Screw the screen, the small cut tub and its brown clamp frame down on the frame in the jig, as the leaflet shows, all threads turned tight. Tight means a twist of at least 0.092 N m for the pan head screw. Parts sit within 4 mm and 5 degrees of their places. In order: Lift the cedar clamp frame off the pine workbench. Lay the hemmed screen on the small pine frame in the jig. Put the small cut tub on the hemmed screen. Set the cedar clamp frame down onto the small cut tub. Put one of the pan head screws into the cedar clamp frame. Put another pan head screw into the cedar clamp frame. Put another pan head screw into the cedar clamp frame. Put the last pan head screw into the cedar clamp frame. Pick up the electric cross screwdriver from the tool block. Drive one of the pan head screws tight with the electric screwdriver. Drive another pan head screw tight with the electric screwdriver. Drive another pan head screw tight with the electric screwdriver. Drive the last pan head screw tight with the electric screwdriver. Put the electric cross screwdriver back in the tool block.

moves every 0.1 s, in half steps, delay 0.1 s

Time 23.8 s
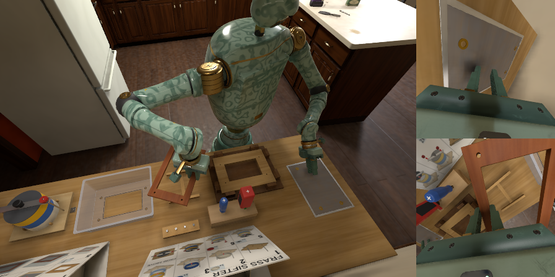C552 R483661333500600499404500527020e429614380 L620710363516570430516428432023e648668465

L498508576
L496508574
L492508576
L490508575e512496555
L488508573e510494553
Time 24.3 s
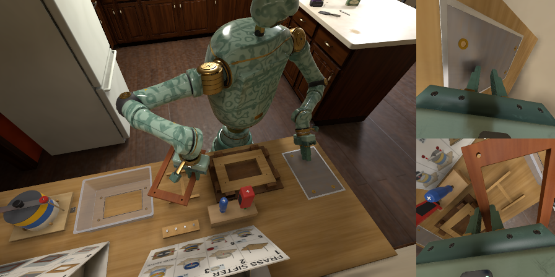C552 R483661333500600499404500527020e429614380 L618711383516570430516429432023e651669481

L488508573e506494553
L486508575
L484508573
L486508571
L487506567
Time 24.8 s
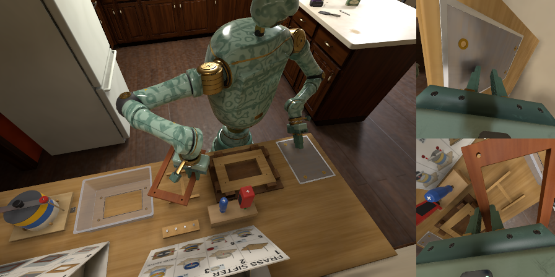C552 R483661333500600499404500527020e429614380 L615711401516570430516429432023e652667495

L489504559
L493496538
L497486518500500498500
L497480516490500497500
L495480532478500494500
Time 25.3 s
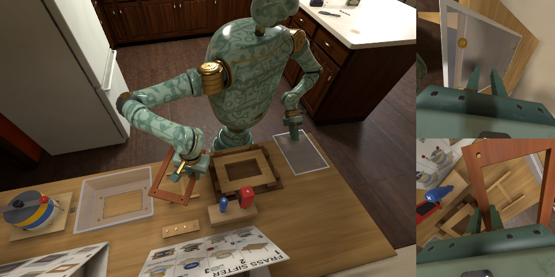C552 R483661333500600499404500527020e429614380 L613708410516568429516427434024e652664503

L489476555465498491500
L484468573453500488500
L481462581447500488500e488462577
L479464581447500488500e487470559
R500500500 L481470567455502490500
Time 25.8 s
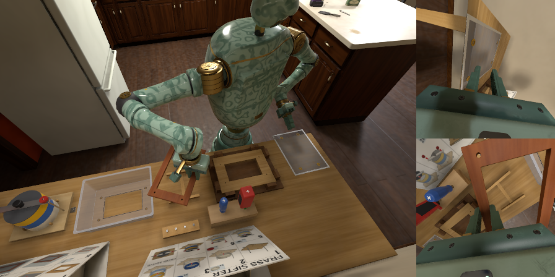C552 R483661333500600499404500527020e429614380 L609701429522533408508406468024e649656522

L486478547468502493500
L494488524484500497500
L497496508494500500500
hold
hold
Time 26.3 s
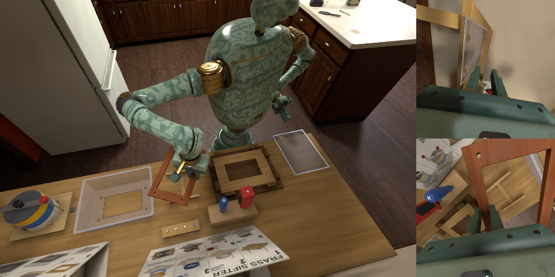C552 R483661333500600499404500527020e429614380 L607698435522518404505402482024e647655526

L502518496496500500500
L503534492492500497500
L503544490490500497500
L503546490490502499500
L503548490492502499500
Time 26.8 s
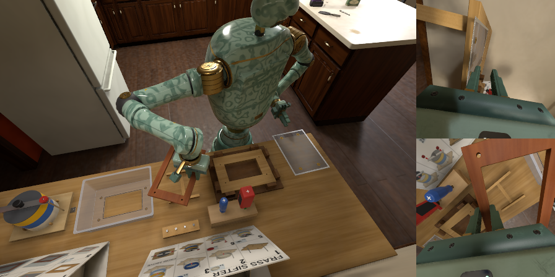C552 R483661333500600499404500527020e429614380 L608707433522511403503401489024e644661523

L503546490492500499500
L503532486494500500500
L506516480
L506506478500500500500
L506504478
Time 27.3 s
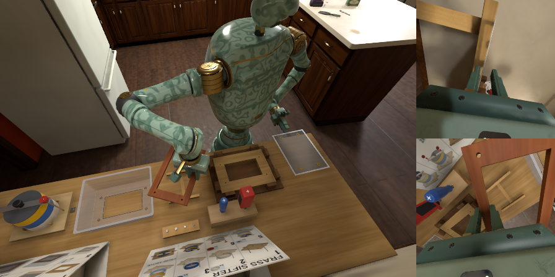C552 R483661333500600499404500527020e429614380 L609714428522506403503400494024e641666519

L504502478
L504498480500500500492
L503496488498500498500
L500496496496500498485
L500498500496500500500
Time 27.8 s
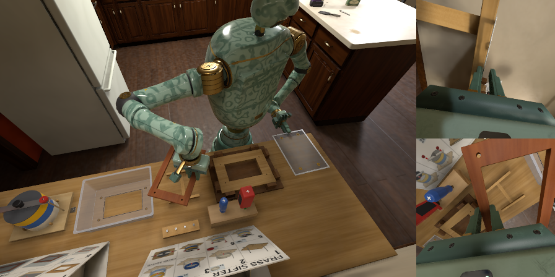C552 R483661333500600499404500527020e429614380 L610714424522505403502400495008e641668517

L500498502496500500492
L500496502
L500496502498500500500
L500498502498500500500
L500496500
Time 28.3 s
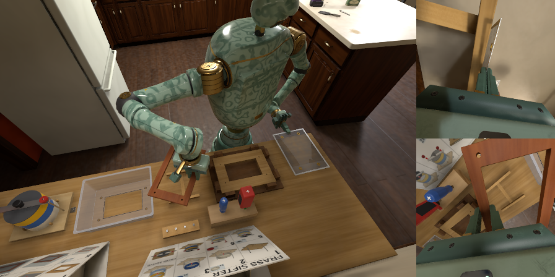C552 R483661333500600499404500527020e429614380 L610713425522502402502400498000e641668517

L500478500
L500458500
L500444500
L500440500e524476506
L500442500
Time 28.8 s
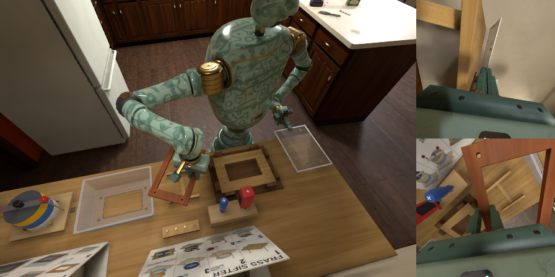C552 R483661333500600499404500527020e429614380 L610702425522503402502400498000e644663519

L502450500
L502470500
hold
hold
hold
L493478491498506500500
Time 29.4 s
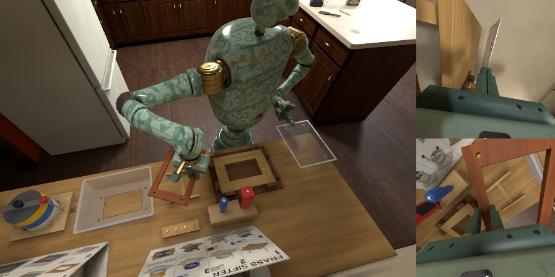C552 R483661333500600499404500527020e429614380 L610695425522503402502400498000e647661520

L482456476500516498500
L462452449502538498500
L440460423504558496500
L429464412506570495500
L427464412506574496500e549482414
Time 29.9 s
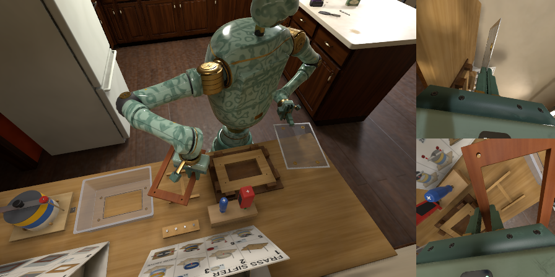C552 R483661333500600499404500527020e429614380 L600686412490505401498400495000e656656511

L425462414504574496500e545484395
L428462420504572496500
L445470439504556496500
L464480455504538496500e526470404
L471484466502532498500e538432381
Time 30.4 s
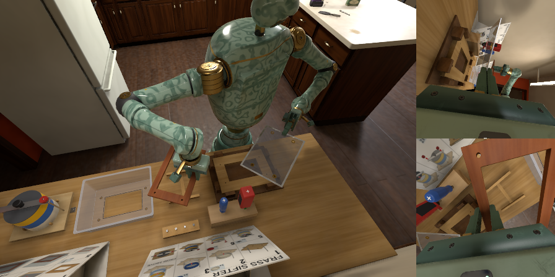C552 R483661333500600499404500527020e429614380 L583677392436510424491401494000e664652484

L471482468502532498500
L467482463504534498500
L456480450504546498500e482374330
L447484441504558496500e443368315
L450524444506558495500
